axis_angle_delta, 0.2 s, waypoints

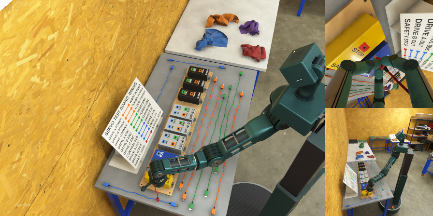R 406 443 129, 58 -33 -74, 63 -39 67, 4, tips 0 -5 146, 11 7 150, -12 7 150. Base. Camera -207 841 1556, 49 -38 -78, -66 -75 -5

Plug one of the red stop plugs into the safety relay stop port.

position: 0.9 -0.5 1.4; rotation: 0.51 0.08 -0.86 3.5; gripper: 0.0; thumb: 0.0 0.0 0.1; index: -2.5 -0.4 -1.4; middle: 2.5 -0.4 -1.4
base: 0.0 0.0 0.0
